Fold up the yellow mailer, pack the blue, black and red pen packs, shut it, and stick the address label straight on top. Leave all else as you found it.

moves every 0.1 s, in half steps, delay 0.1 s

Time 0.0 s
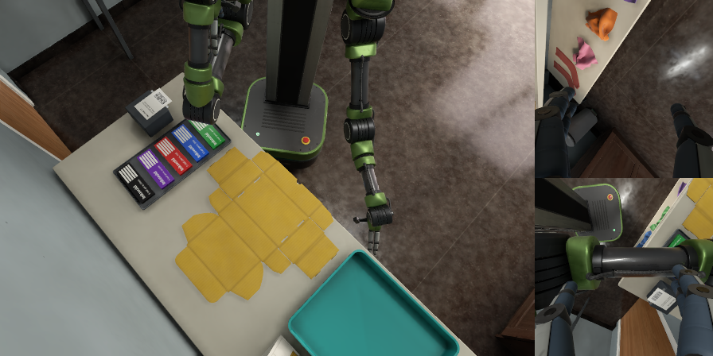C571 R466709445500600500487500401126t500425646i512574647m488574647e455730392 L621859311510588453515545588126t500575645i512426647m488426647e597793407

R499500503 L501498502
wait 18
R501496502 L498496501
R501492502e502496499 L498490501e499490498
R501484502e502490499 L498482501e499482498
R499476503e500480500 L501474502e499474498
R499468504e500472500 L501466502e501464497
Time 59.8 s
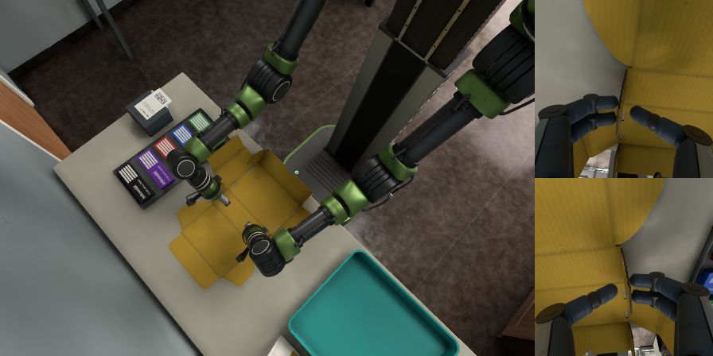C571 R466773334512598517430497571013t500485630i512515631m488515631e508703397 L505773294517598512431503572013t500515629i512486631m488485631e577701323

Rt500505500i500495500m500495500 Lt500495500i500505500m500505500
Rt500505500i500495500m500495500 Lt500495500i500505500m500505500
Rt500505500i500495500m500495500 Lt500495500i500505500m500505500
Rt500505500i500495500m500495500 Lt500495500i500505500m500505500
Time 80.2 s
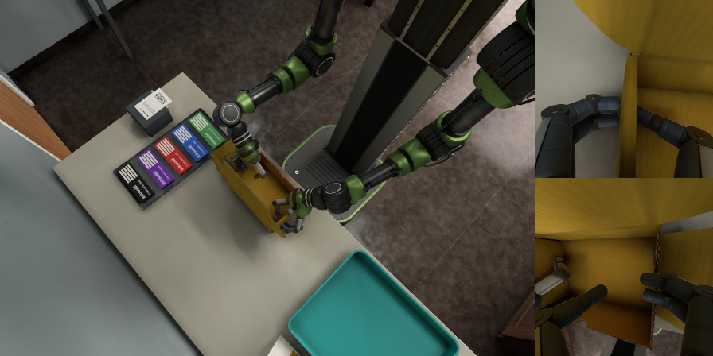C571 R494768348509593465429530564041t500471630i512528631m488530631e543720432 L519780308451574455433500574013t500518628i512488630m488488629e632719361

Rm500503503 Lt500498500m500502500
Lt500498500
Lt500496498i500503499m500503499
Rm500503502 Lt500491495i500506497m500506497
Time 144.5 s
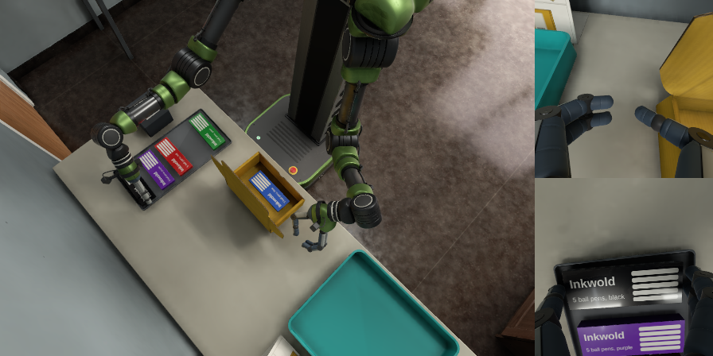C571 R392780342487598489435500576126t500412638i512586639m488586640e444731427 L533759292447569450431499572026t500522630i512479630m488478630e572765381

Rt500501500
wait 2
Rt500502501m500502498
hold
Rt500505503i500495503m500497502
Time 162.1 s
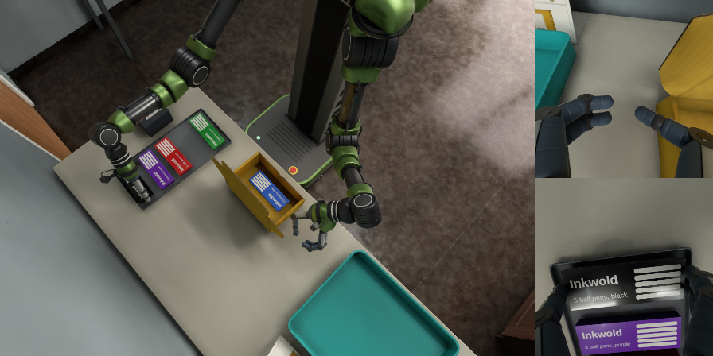C571 R392780343489599491436500577126t500417640i512585640m488586639e443729427 L533759292447569450431499573026t500522630i512479630m488478630e572765381

R507518496491498492500t500508503i500485506m500484507
R506520498491498490500t500507503
R506522498t500506503m500482509
R504522499491498490500t500505503i500483508m500481509
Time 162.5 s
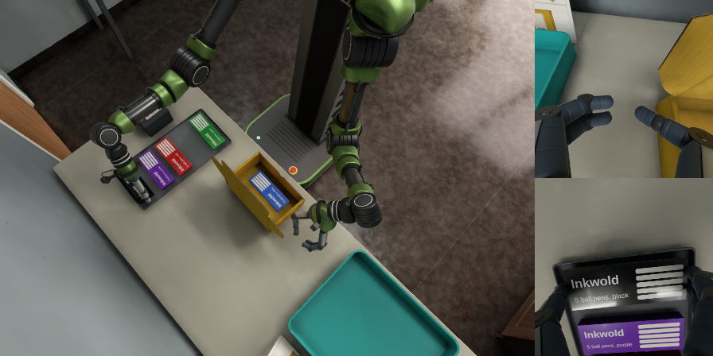C571 R392780342490599489435502576126t500418640i512586639m488589638e443729427 L533759292447569450431499573026t500522630i512479630m488478630e572765381

Rt500510505i500488506m500484508
R504522501
Ri500487506
hold
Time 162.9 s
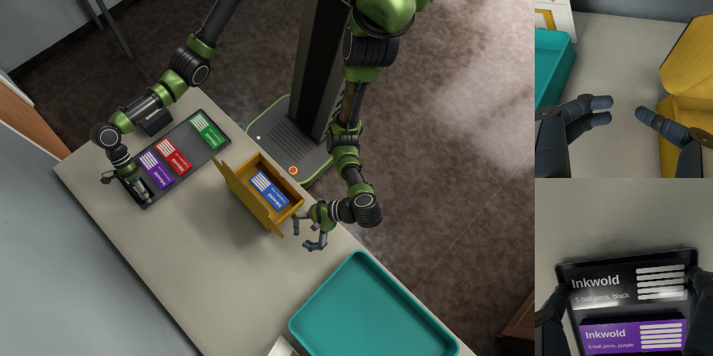C571 R393780342491599489435502576126t500419641i512588638m488591637e443728426 L533759292447569450431499572026t500522630i512479630m488478630e572765381

hold
R503516503496500495500t500516506i500481509m500477511
R503512503499500498500t500521507i500477510m500473512
R503508503500500500500
R503506501503500501500t500522507
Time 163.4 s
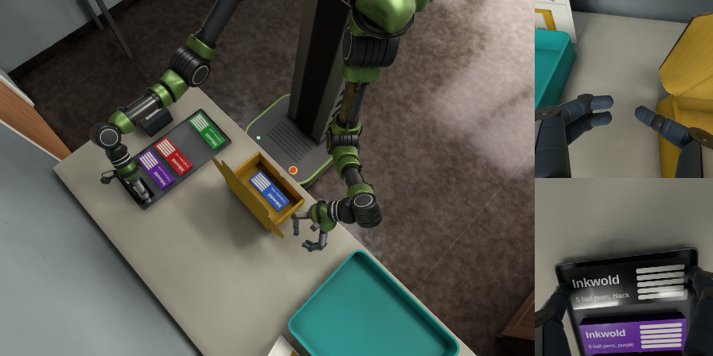C571 R393780342490599489435502576126t500420642i512587639m488590637e443728427 L533759292447569450431499573026t500522630i512479630m488478630e572765380

R504504501i500477509
Rt500519506
hold
R503502501500502500500
hold
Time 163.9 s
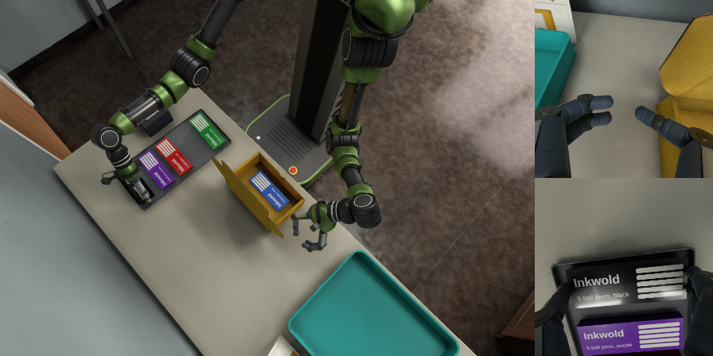C571 R393781342489599491435500576126t500421642i512586639m488588638e443729426 L533759292447569450431499572026t500522630i512479630m488478630e572765381

R503500501t500520507m500478509
hold
R503498501
R503494501
R503492501501500502500t500522507m500481508
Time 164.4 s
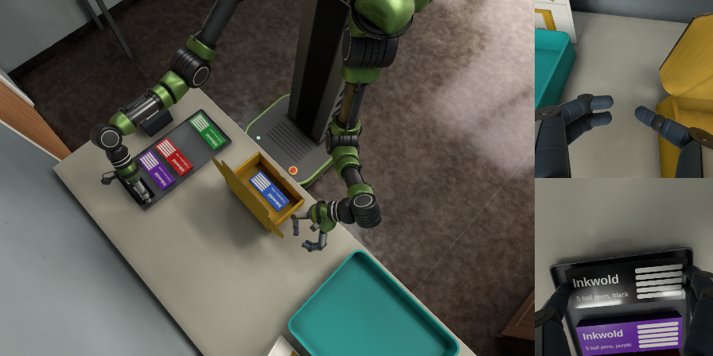C571 R393780342489599492436499576126t500420642i512585640m488587639e444729426 L533759292447569450431499572026t500522630i512479630m488478630e572765381

R503486501
R501484504
R501486504501502502500
hold
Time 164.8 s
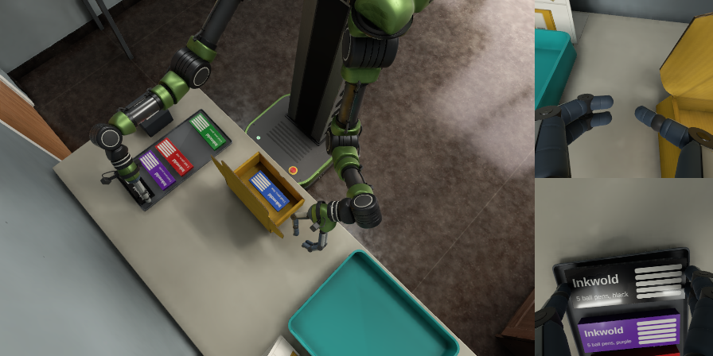C571 R393779342488599492436498576126t500420642i512585640m488586639e444729426 L533759292447569450431499572026t500522630i512479630m488478630e572765381

hold
R501496502
Rt500523507i500480508m500483507
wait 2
R501484502
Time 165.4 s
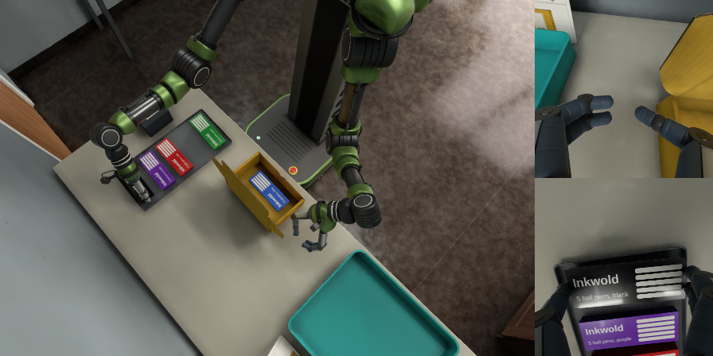C571 R393778342487599493436498577126t500420642i512585640m488586639e444729426 L533759292447569450431499572026t500522630i512479630m488478630e572765381

R501466504
R507432508
R518408515
R546416538500498500500
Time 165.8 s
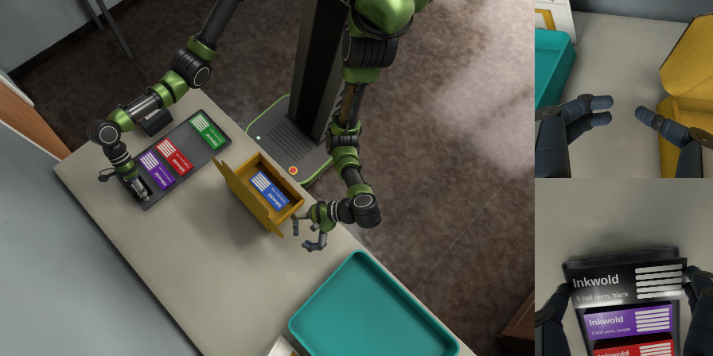C571 R393772342487599493436498577126t500420642i512585640m488586639e444729426 L533759292447569450431499572026t500522630i512479630m488478630e572765381

R576442559t500523507m500484507
R599472577
R610484586501498497500
R613490589501498497500
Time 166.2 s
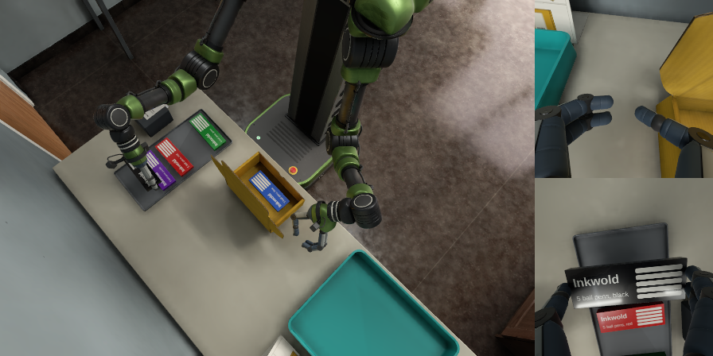C571 R405763351487599492436498576126t500420642i512585640m488587639e449737430 L533759292447569450431499573026t500522630i512479630m488478630e572765381

R615492589
R615494589502496499500
R615494589
R615494589t500524507i500479508m500485506
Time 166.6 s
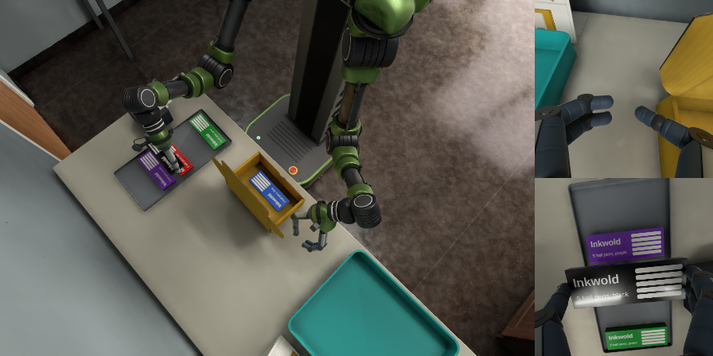C571 R422761365487599492434498576126t500420642i512585640m488587639e460750440 L533759292447569450431499573026t500522630i512479630m488478630e572765381

R616494586501498497500
R618492584501498497500
R619492575
R625490548501498497500
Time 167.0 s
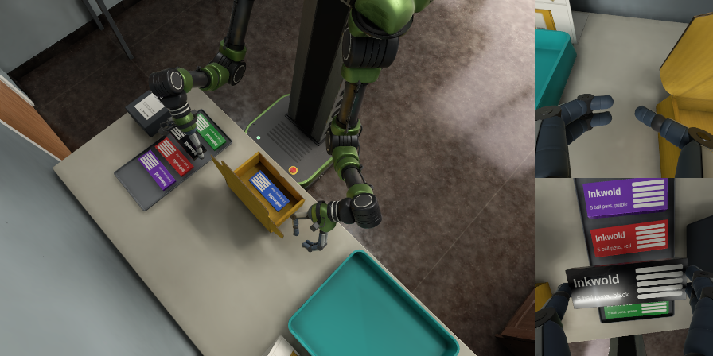C571 R441760378487599492434498575126t500421642i512586639m488587638e471759450 L533759292447569450431499573026t500522630i512479630m488478630e572765381

R631490516
R635490488
R636490471
R631490456
